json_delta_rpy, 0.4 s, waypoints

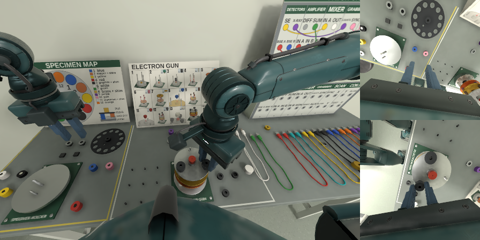R 278 -95 154, 1 -1 -100, 85 53 0, 24. L 374 270 190, 0 0 -100, 16 -99 0, 29. Base. Camera 112 -8 463, 73 -6 -68, -9 -100 0

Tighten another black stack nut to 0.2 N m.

{"right": {"position": {"x": -0.8, "y": 3.6, "z": -1.1}, "rotation": {"roll": 0.5, "pitch": 0.2, "yaw": -52.5}, "grip": 0.00}, "left": {"position": {"x": -0.1, "y": 0.9, "z": -0.1}, "rotation": {"roll": -0.1, "pitch": 0.0, "yaw": 0.0}}, "base": {"forward": 0.0, "left": 0.1, "turn_left": 0.0}}
